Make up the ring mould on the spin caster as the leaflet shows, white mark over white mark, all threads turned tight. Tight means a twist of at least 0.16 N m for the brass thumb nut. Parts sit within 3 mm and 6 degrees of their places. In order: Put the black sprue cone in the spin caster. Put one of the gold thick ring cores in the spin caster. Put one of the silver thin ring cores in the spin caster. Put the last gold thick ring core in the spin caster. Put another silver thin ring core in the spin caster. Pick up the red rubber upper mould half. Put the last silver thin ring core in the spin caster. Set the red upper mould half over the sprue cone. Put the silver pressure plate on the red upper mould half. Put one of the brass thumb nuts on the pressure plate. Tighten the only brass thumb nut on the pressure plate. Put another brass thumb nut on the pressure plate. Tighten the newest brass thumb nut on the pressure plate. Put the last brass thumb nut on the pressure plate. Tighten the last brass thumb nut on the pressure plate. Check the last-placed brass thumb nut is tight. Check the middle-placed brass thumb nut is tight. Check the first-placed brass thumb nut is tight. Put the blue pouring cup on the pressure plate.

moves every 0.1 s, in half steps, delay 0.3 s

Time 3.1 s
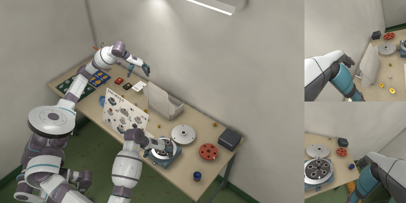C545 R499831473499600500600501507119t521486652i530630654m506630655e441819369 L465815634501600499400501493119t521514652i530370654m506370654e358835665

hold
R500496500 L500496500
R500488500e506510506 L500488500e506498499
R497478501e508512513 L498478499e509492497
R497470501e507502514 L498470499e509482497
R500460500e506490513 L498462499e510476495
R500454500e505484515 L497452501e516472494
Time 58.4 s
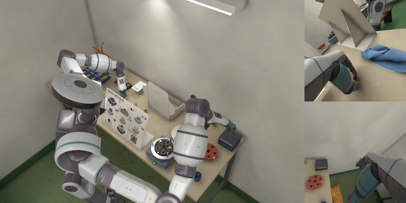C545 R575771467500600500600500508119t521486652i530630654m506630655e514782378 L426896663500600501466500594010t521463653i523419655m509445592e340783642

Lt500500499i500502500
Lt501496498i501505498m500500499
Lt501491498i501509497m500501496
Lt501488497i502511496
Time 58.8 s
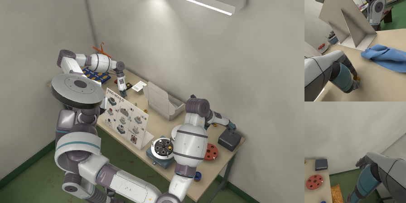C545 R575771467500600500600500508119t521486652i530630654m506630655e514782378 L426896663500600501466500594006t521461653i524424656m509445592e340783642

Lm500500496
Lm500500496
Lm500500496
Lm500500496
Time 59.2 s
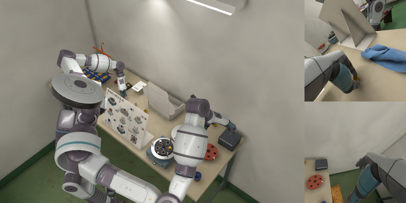C545 R575771467500600500600500508119t521486652i530630654m506630655e514782378 L426896663500600501466500594004t521460653i524425654m509446588e340783642

hold
Lm500500496
hold
hold
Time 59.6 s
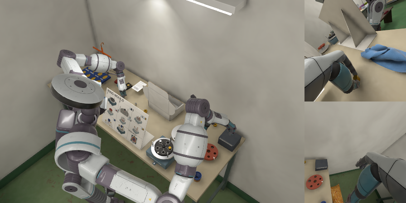C545 R575771467500600500600500508119t521486652i530630654m506630655e514782378 L426896663500600501466500594004t521459653i524425654m509446583e340783642

L500480500m500499498
L502458497
L508438484499500502500e479488489
L518426469499498502500
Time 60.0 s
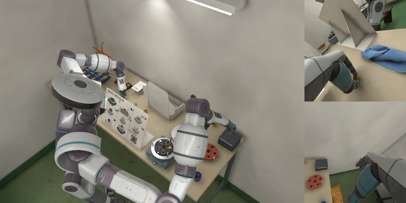C545 R575771467500600500600500508119t521486652i530630654m506630655e514782378 L426895663500600501466500594004t521459653i524425654m509446580e339782642

L532432447
L543448427499496502500
L550466416499494502500
L552480410497494501500e507498504
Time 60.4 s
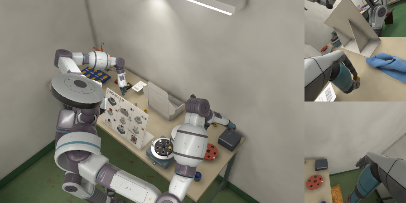C545 R575771467500600500600500508119t521486652i530630654m506630655e513782378 L430880656499600501466499594004t521459653i524425654m509445579e334779640

L553486408497494501500e512504508
L553488408t502489497m500499500e520500513
L554490409498496499500e530498517
L557490408e535496520
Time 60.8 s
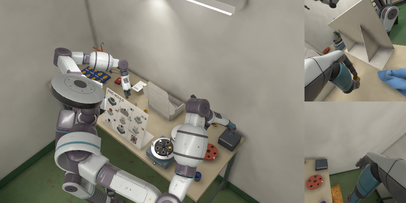C545 R575771467500600500600500508119t521486652i530630654m506630655e513782378 L441875637498600500462499592004t521459653i524425654m509445579e336777641

L561490411e544500524
L562488412498500499500e554502528
L563490414498502499500e566502531
L565488416498504499500e576500533
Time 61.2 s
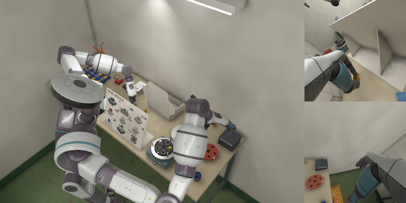C545 R575771467500600500600500508119t521486652i530630654m506630655e513782378 L453872617498600500460499592005t521459653i524425654m509444579e344776645

L566490417498504499500e586500532
L571490417499506497500e596498532
L571490420499508497500e603500529
L573488421501510496500
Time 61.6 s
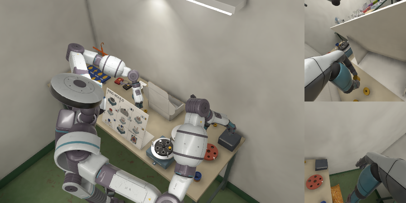C545 R575771467500600500600500508119t521486652i530630654m506630655e513782378 L466870599497600500462499592005t521459653i524425654m509444579e360776652

L570488422499510497500
L570484419499512497500t503489497i501510497
L568484418499514497500
L566484417499514497500
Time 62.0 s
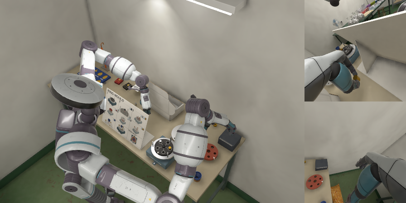C545 R575771467500600500600500508119t521486652i530630654m506630655e513782378 L482868581499600500468499595005t521459653i524425654m509444579e384776658

L562482416498516499500e623490494
L560478415498518499500e627488485
L558476414499520497500e627484478
L553478411498522499500
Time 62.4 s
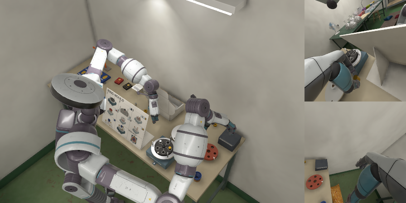C545 R575771467500600500600500508119t521486652i530630654m506630655e513782378 L496864563499600500479500598005t522460653i524425654m509444579e412775658

L554476409498522499500
L552482410500524500500
L545506417500522500500e614498450
L539530430498518499500e597506451
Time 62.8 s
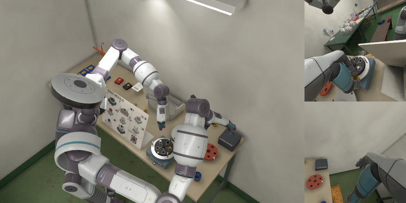C545 R575771467500600500600500508119t521486652i530630654m506630655e513782378 L508859544500600500495500600005t522460653i524425654m509444579e439772652

L525546454498512499500
L510556478
L503546495498502499500
L499532502
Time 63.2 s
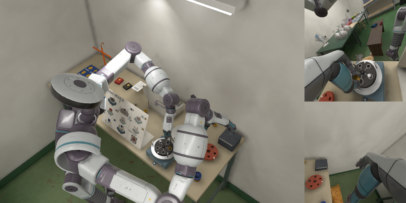C545 R575772467500600500600500508119t521486652i530630654m506630655e513782378 L516864528499600500509500600005t522460653i524425654m509444579e461773641

L499516502
hold
hold
hold
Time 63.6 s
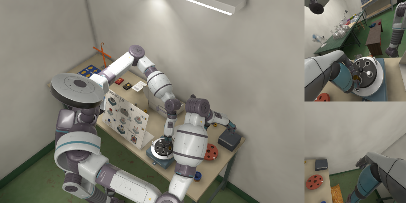C545 R575771468500600500600500508119t521486652i530630654m506630655e513782378 L516871528499600499510501600005t522460653i524425654m509444579e463777640

hold
L499502502501500498500
L500504500
L500504500
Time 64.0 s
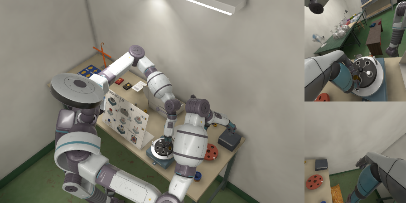C545 R575771467500600500600500508119t521486652i530630654m506630655e513782378 L516871528500600500510501600005t522460653i524425654m509444579e463777640

L502506501
L502508501
L500510500e504498498
L500510500
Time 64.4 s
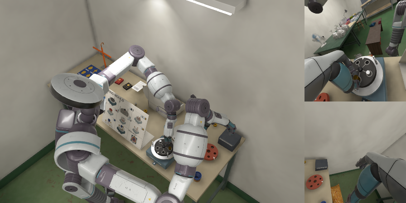C545 R575771467500600500600500508119t521486652i530630654m506630655e513782378 L516872528500600500510500600005t522460653i524425654m509444579e463778640

hold
hold
hold
hold
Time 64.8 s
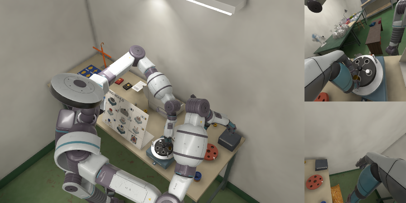C545 R575771467500600500600500508119t521486652i530630654m506630655e513782378 L517874528500600500510500600005t522459653i524424654m509444579e463778640

Lt501494498i501506498
Lt500499500i500501500
Lt500501500i500499500
hold
Lt500501500i500499500
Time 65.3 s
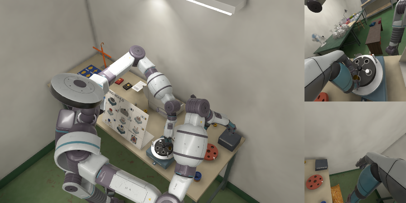C545 R575771467500600500600500508119t521486652i530630654m506630655e513782378 L517874528500600500510500600006t522460653i524424655m509444579e463778640

hold
Lt500504500i499496500
hold
Lt500502500i499496500
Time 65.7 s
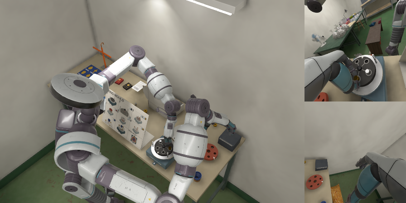C545 R575771467500600500600500508119t521486652i530630654m506630655e513782378 L517874528500600500510500600008t522462653i524422655m509444579e463778640

Li500499500
hold
Li500501500
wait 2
L498482503
L493466510
L478466538500494500500t500501500i500499500m500501506
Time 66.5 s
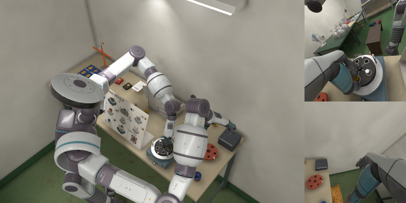C545 R575771467500600500600500508119t521486652i530630654m506630655e513782378 L517874528500600500510500600013t522465653i523419655m509444579e463778640

L457482565501490503500t500502500i500498500m500502509e421486544
L444492585501488503500m500503506e397490552
L443496592499488502500m500502505e387496548
L440502592500488500500m500501504
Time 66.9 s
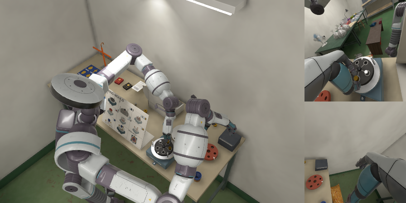C545 R575772467500600500600500508119t521486652i530630654m506630655e513782378 L512868536500600500506500600013t521465653i523418655m509445584e453775646

L440504588500488500500
L439504587501488498500m499499502
L436506587502488497500m499499502
L435508589502488497500
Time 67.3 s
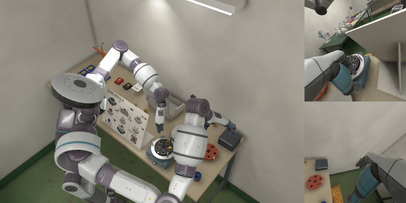C545 R575771467500600500600500508119t521486652i530630654m506630655e513782378 L499868555500600500496500600013t521466653i523417655m509448590e426775655

L436510587501488496500m500499502
L434510586501488496500
L434510586502488494500e369498489
L436512587503488495500e372502481
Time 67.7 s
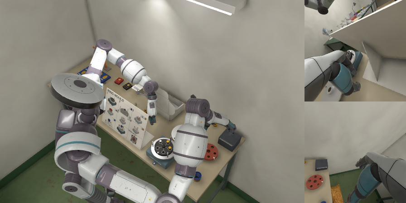C545 R575771467500600500600500508119t521486652i530630654m506630655e513782378 L486870575504600500487500599014t521466653i523417655m508447592e396775659

L439512587502488497500e382502476
L440512588501488498500e394502472
L446512591501490498500e407500470
L449514596502490501500e425500473
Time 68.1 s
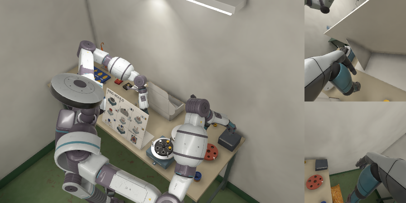C545 R575771467500600500600500508119t521486652i530630654m506630655e513782378 L472872594508600502478500598014t521466653i523417655m508446593e368775655

L456514598501492503500e443500477
L468516601499492504500e468500486
L476520603499494509500e491502496
L485524600498496511500e513502506
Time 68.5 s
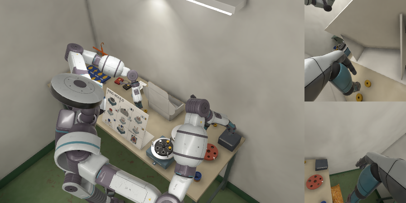C545 R575771467500600500600500508119t521486652i530630654m506630655e513782378 L461875614509600502471501596014t521466653i523417655m508446593e351776649

L492530590498496511500e524504511
L495540566499498509500
L497546546500498507500
L499540523
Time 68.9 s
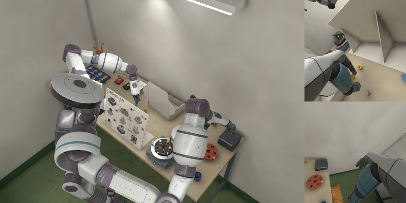C545 R575771467500600500600500508119t521486652i530630654m506630655e513782378 L457881637502600500467501594014t521466653i523417655m508446593e351777649

L500530507
L501516498
L498506499
hold
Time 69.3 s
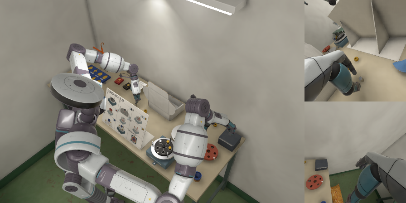C545 R575771467500600500600500508119t521486652i530630654m506630655e513782378 L456888642500600499467501594014t521466653i523417655m508446593e357777651

L500500500
L501500498
L497506493
L492514487
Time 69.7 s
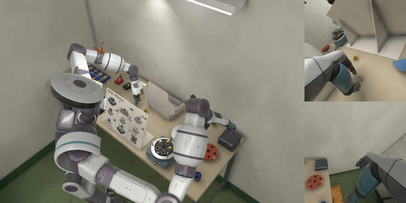C545 R575771467500600500600500508119t521486652i530630654m506630655e513782378 L456889641500600500467500594014t521466653i523417655m508446593e358777651

L493522488
L496526495
L498524499
L502518501
